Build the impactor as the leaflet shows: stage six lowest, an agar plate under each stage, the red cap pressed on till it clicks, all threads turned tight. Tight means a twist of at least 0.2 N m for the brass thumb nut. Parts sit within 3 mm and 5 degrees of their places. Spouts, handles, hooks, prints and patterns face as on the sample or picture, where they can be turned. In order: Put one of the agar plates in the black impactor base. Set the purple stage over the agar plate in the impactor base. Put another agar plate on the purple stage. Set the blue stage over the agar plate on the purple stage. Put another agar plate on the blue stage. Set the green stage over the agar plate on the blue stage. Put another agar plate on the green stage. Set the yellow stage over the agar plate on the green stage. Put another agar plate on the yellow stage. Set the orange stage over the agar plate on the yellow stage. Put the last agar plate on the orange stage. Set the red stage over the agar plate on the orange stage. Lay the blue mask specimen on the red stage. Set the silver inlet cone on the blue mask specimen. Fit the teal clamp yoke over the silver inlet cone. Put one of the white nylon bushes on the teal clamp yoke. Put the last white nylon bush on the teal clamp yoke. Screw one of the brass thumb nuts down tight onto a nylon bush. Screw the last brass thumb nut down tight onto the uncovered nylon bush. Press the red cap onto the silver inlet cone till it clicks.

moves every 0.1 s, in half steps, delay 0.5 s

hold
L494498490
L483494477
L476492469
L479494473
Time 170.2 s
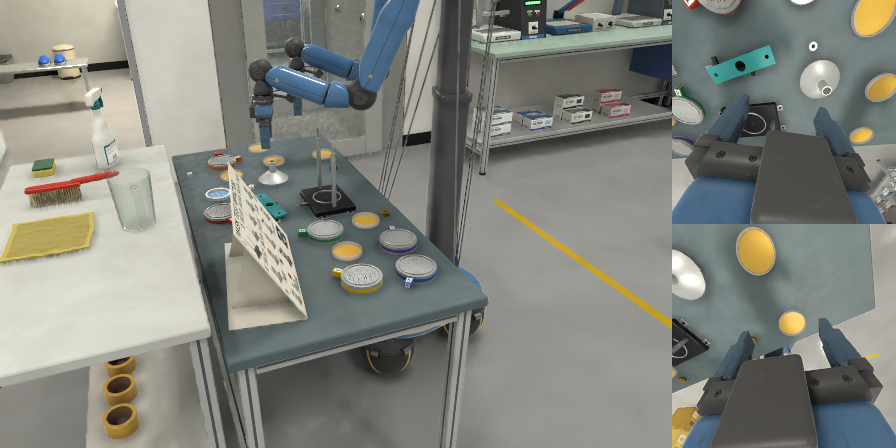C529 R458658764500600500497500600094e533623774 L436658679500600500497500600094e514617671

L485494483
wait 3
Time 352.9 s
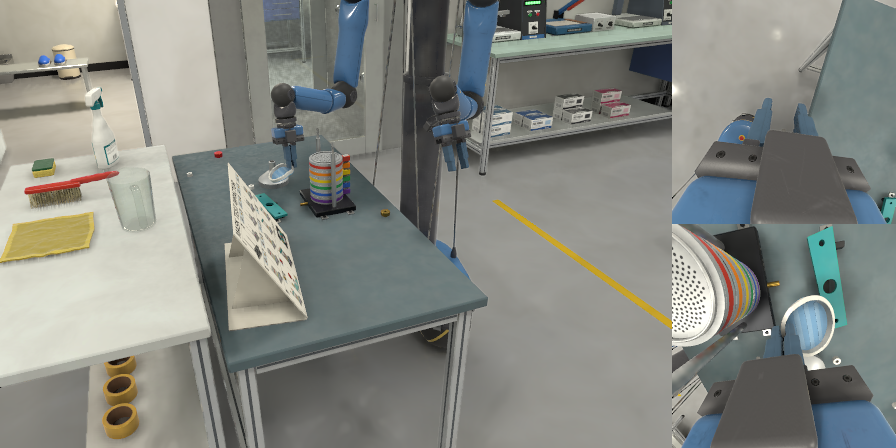C529 R456675670508598480407500464007e501636742 L582657616519590460409501458034e606637703

hold
hold
hold
hold
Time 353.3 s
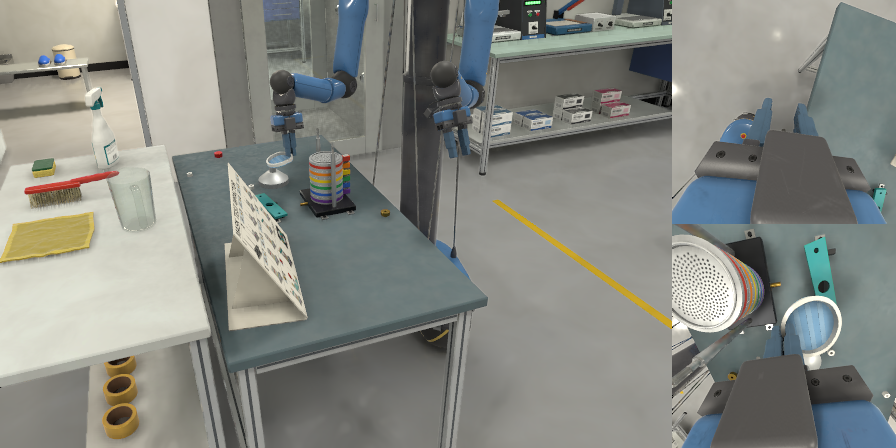C529 R456665670508598480407500464007e501626742 L582647616519590460409501458034e606627703

hold
R516478497
R532458494
R543446480
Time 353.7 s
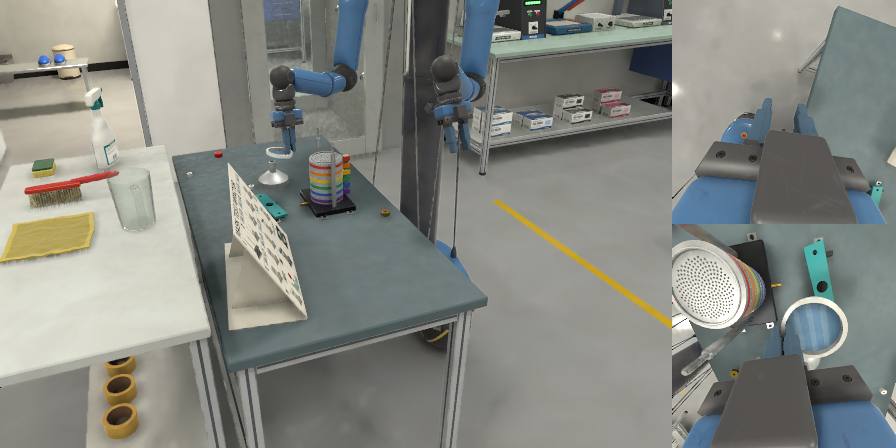C529 R456663670508598480407500464007e501622743 L582645616519590460409501458034e606623704

R550442465500498498500
R564454465
R577472470500502500500
R583488484
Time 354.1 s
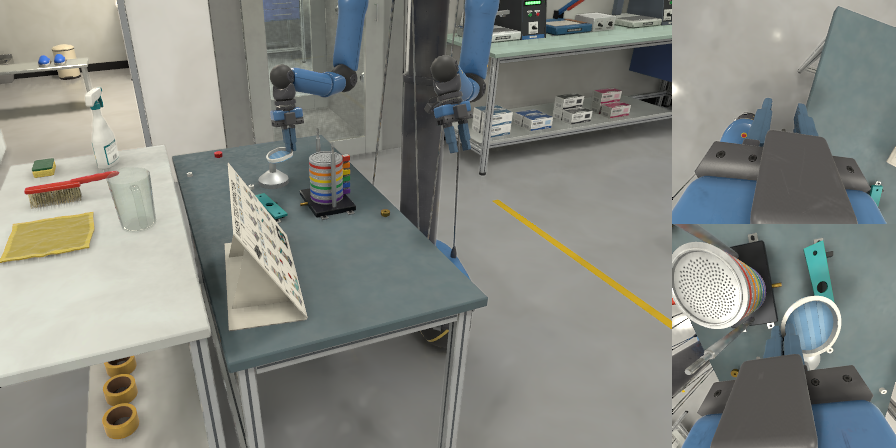C529 R458661670508598480407500464007e502622743 L582644616519590460409501458034e606623704

R584498496498504500500
R576508504
R564512507500502498500
R546518506500502498500
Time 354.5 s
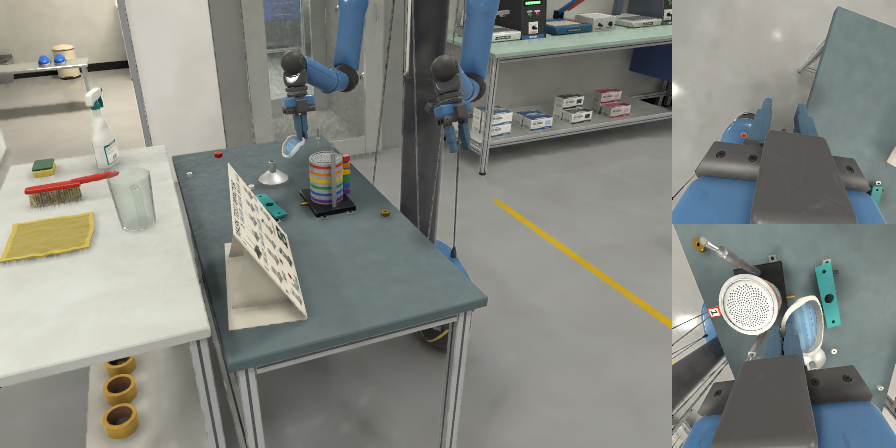C529 R471649663508598480407500464007e504622740 L582644616519590460409501458034e606623704

R528520503
R512512501
hold
R500500502
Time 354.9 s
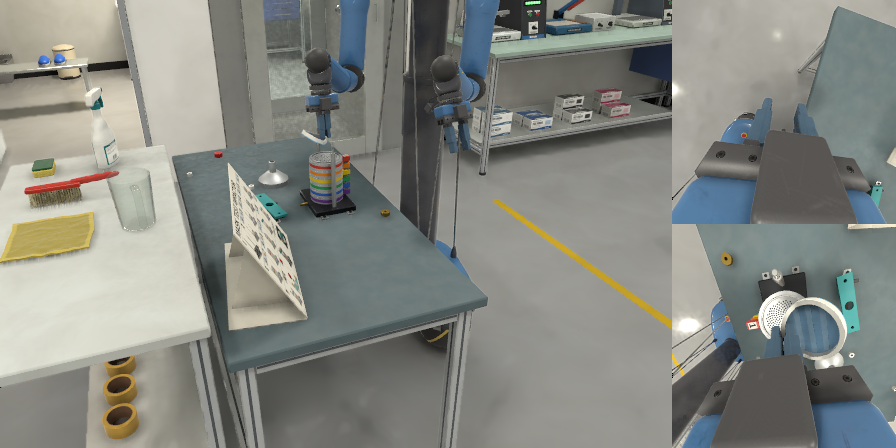C529 R487649662507598479406499466007e508623744 L582644616519590460409501458034e606623704

hold
hold
hold
R500518500
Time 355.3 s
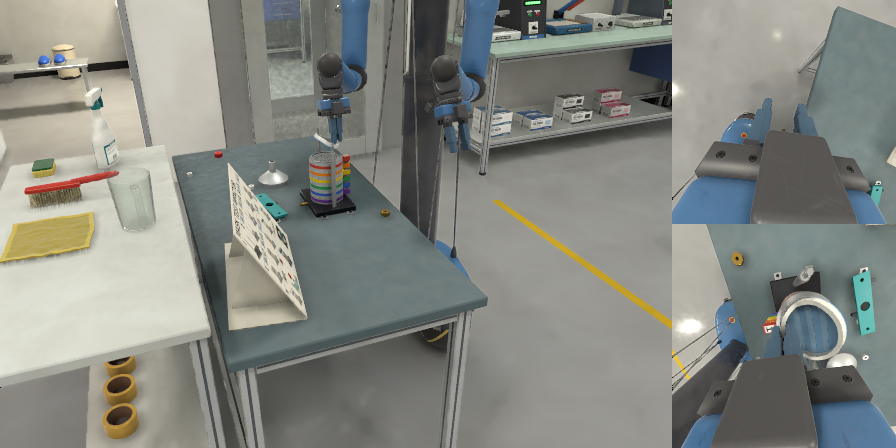C529 R494652663507598479406500467007e510623747 L582644616519590460409501458034e606623704

R500534502
R500538502502502500500
R500534500
R502526500
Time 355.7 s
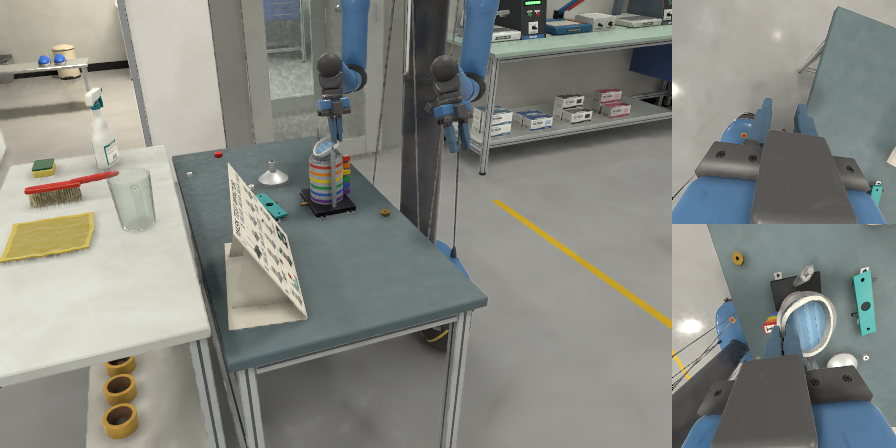C529 R494652663507597479406500467007e510623748 L582644616519590460409501458034e606623704

R502518502
R500510502
R500508502
hold
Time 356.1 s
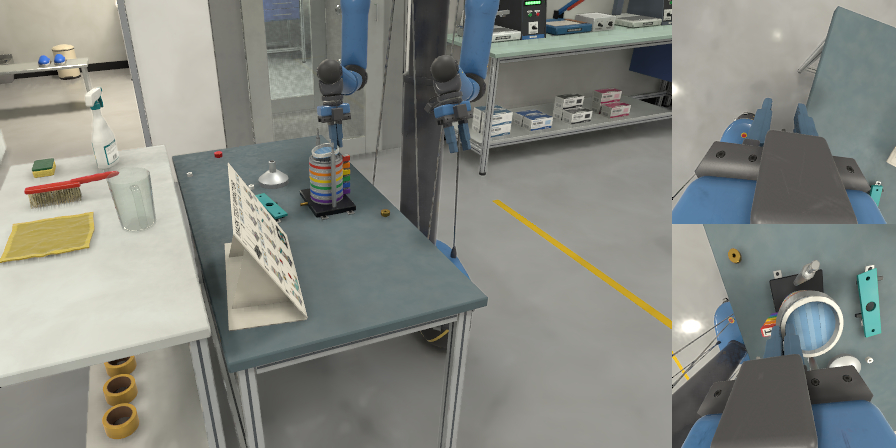C529 R494658663507598479406500467007e511623749 L582644616519590460409501458034e606623704

hold
R500502498500500500516
hold
hold
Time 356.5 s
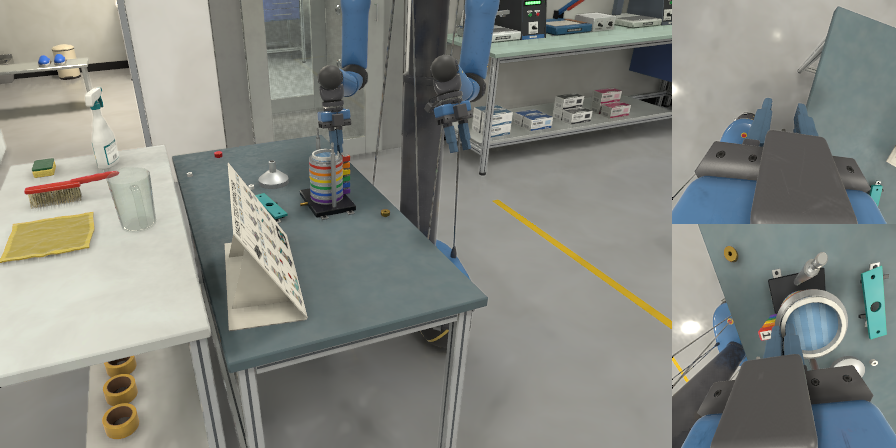C529 R494662664507598479405500468007e511623751 L582644616519590460409501458034e606623704

R500500500
L500500500
hold
hold
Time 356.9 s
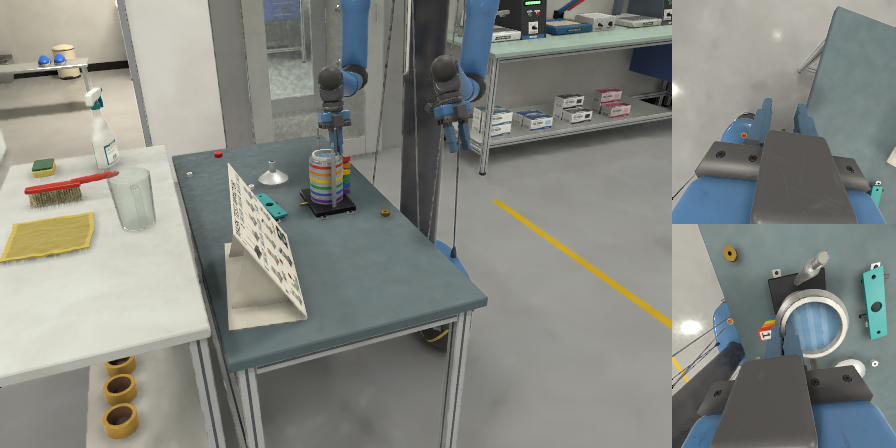C529 R494662663507597479405500468007e511624751 L582644616519590460409501458034e606623704

hold
hold
R500476500
R496454500
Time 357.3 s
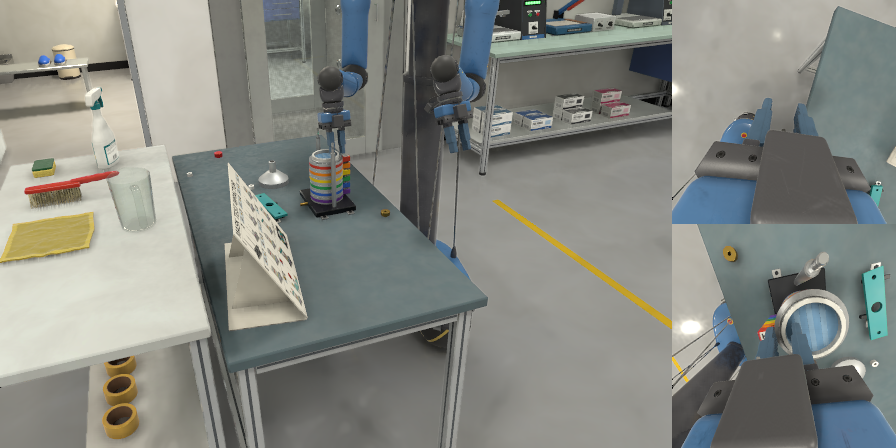C529 R494663663507598479405500467023e511624751 L582644616519590460409501458034e606623704

R480450497496506498500
R458460492494514496532
R429476490492516498500
R407492491492514498500
R400502501494510498500
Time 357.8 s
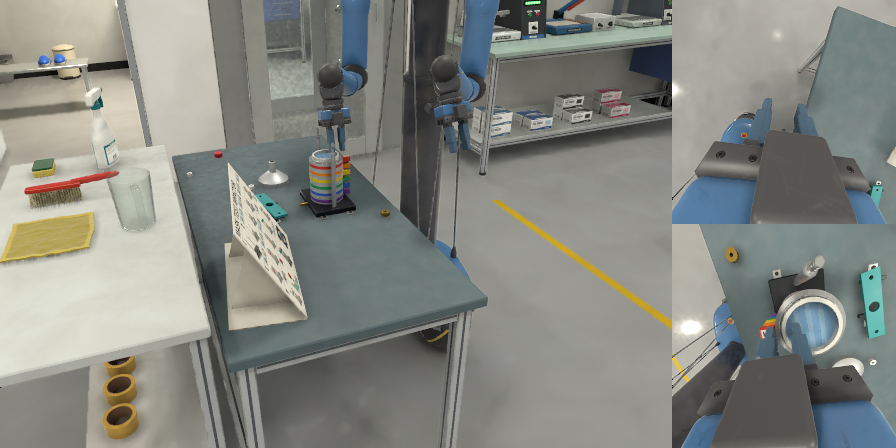C529 R494659663507598479405500467023e511623750 L582644616519590460409501458034e606623704

R403510517494508500500
R412516537494506500500
R423522554494504500500
R433526567494504500500
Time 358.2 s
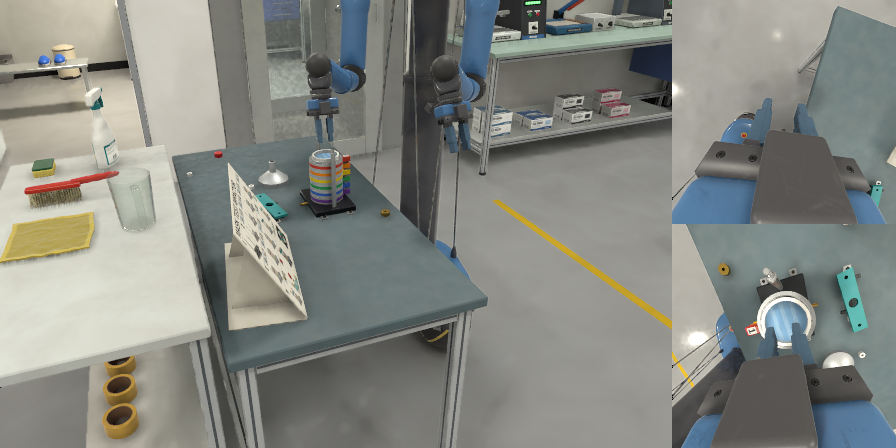C529 R482652662506596473403500476029e509623747 L582644616519590460409501458034e606623704

R442528575494502500500
R446532579496500500500
R448534579496500500500
R452538579496502500500
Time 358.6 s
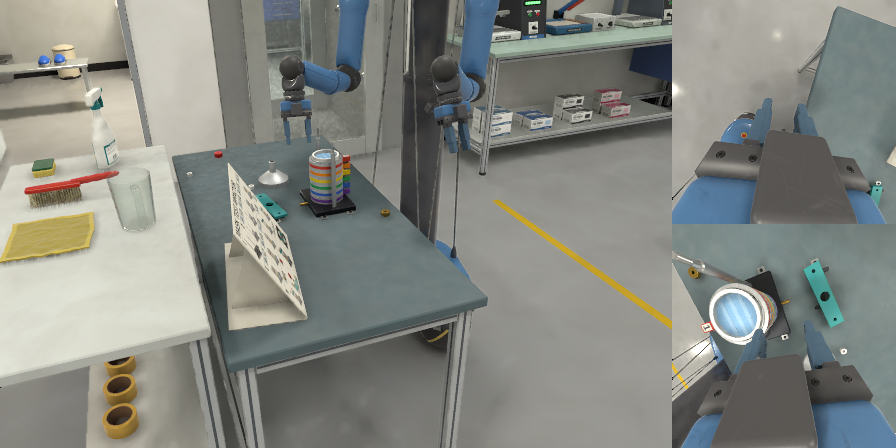C529 R460655669506595468402500482055e505623747 L582645616519590460409501458034e606623704

R454540576494502500500
R459544570494500498500
R465544558494500498500
R476540537494500500500
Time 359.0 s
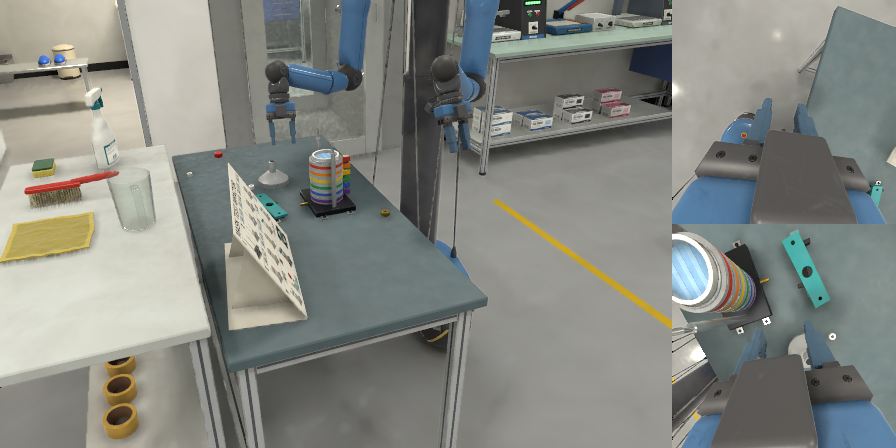C529 R449661683506593464402500483055e506623751 L582644616519590460409501458034e606623704

R489534519496500500500
R496520506
hold
hold
